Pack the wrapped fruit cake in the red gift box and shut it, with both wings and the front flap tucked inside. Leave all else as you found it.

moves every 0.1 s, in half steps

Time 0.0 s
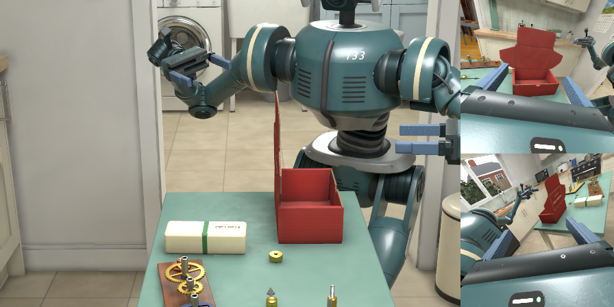C521 R490611680561507421421519441110e479656776 L579616572404506526526505596110e661649617

R500500500500500500460 L500500500500500500476
R490494487496498500460 L492496512499500492500
R473486466491492499460 L482490534496502480500
R460480441489488500460 L469484555493504468500
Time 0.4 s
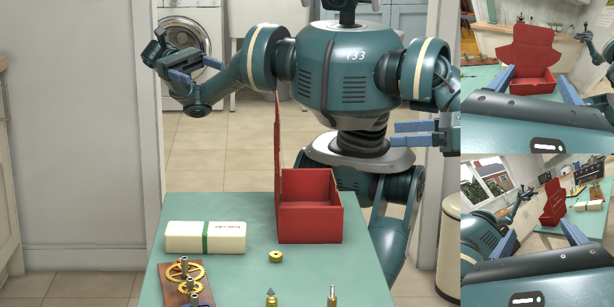C521 R486609676564504423424516437085e475654773 L577614577405516527528504596086e663646616

R457480418487488501460 L459482567491504458500
R462484405490490507460 L457482573489502455500
R470490400496494510460e418398456 L460482574487502453500
R480494413500500511468e435386471 L466486562487502460500
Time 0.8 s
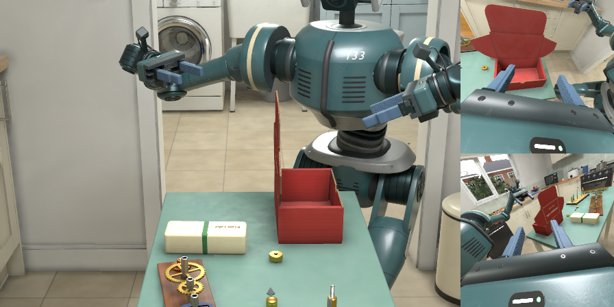C521 R480607656569503428428510431049e457638763 L567610592417548526532503595086e662634610

R488500440504504509500e462410482 L474490546491502469500
R492500460505504507500e477434488 L480492535494502476500
R491500465505502507500e481454482 L481492532493502479500
R491502465506504508500e484482472 L480496535493502479500
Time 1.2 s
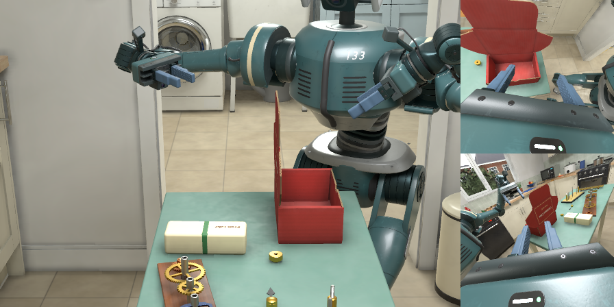C521 R478607647568509427427508432031e451623759 L563609600427564525533502594086e655627603

R491502463510506513500e484508457 L477496538494502475500
R492504460515506515500e484524446 L475496539493500473500
R489502459519508518500e483518440 L473494540489500470500
R486500467527512523500 L469498546487502464500e428438474
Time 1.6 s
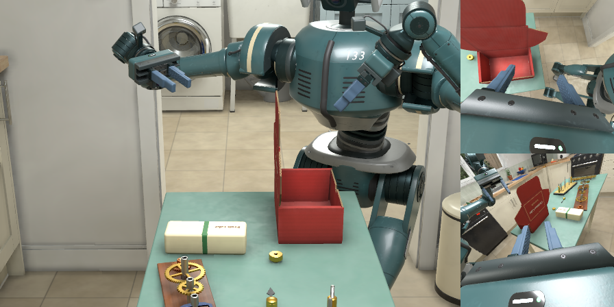C521 R476608638562527426423506437031e447626748 L557608609443580520534500594086e643619597

R481498480536516528500 L465502552486500458500
R474496500539518529500 L465506552484500457500e428408489
R467494520539518529500 L468512546484500457500e437400501
R465488541539518529500 L474514537486498462500e442416507
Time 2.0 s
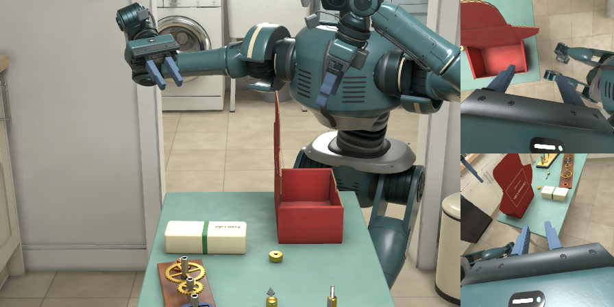C521 R470607640544559432415504448031e444620738 L550610619472595510534500594086e627601594

R464488552540518527500 L480514526490498472500e454444509
R466486553534516523500 L490508513e476472506
R474488546527510517500 L497502503498500496500e494490502
R486494528515504511500
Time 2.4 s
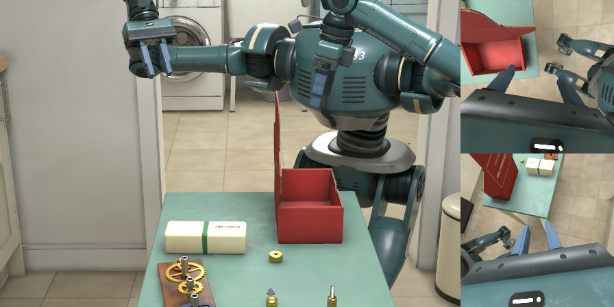C521 R463604650527578444410500457031e444613735 L548611622481598507533500594086e621593596

hold
hold
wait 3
B500501498
B498504493
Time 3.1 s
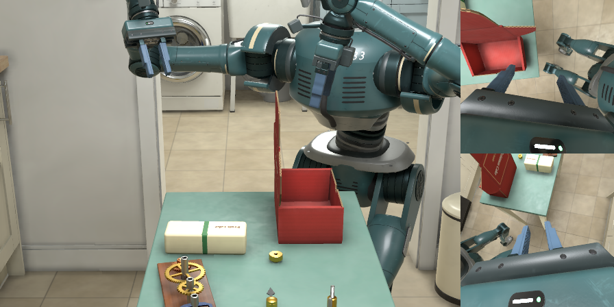C521 R463605650526579444410500457031e444613735 L548611622481598507534500594086e621593596

B497507487
B496510481
B495514474
B493518468
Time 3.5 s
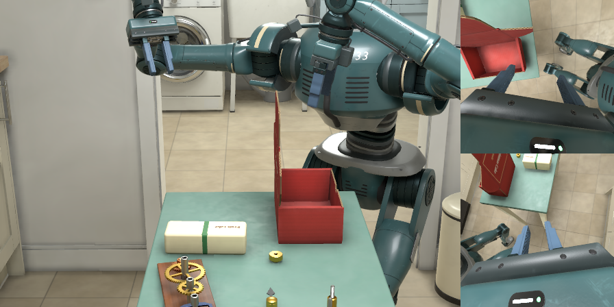C521 R464605656523579443407500462031e450613741 L547611623481598508539500592086e619593593

B492521462
B491523457
B490526452
B489529448
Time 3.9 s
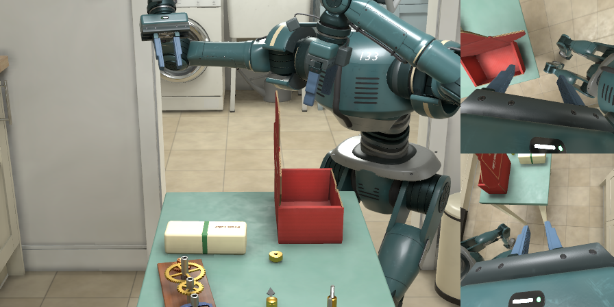C521 R469605668516579441403500474031e465613755 L547611625482598510550500587086e614593587

B488531443
B488533438
B487536435
B487537432
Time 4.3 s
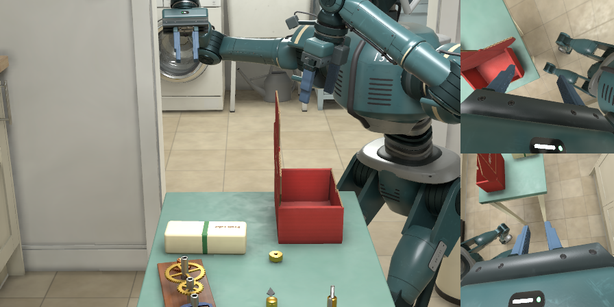C521 R478605685505579439400500492031e489613772 L547611629484598513565500576086e606593579

B487538430
B486540428
B486540427
B486541426
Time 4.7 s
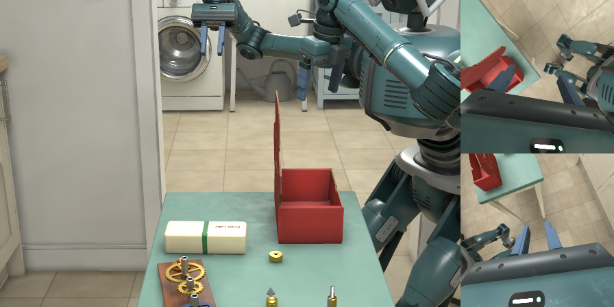C521 R492604703492579439401500513031e521613785 L548611633487598516579500561086e595593572

B486542424
B485541425
B486540426
B486540427
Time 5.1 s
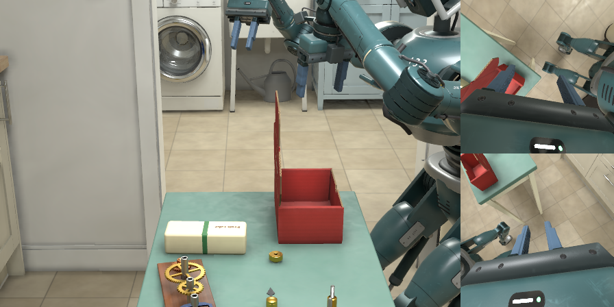C521 R511604718479579442406500534031e557613791 L550611638491598518591500542086e582593567

B486539429
B486538431
B487536434
B488534438
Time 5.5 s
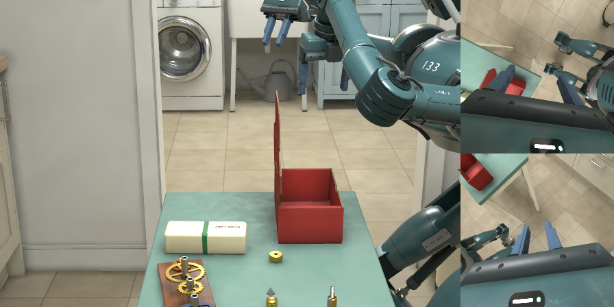C521 R530604727467579448415500553031e591613790 L552611641495598520597500522086e569593565

B489532441
B489530446
B490527450
B491524455
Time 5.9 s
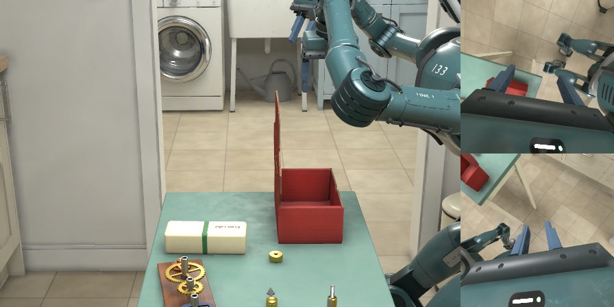C521 R547604732459579454425500566031e618613783 L554611643499598520600500506086e559593566

B492521460
B493519466
B494516472
B495512477
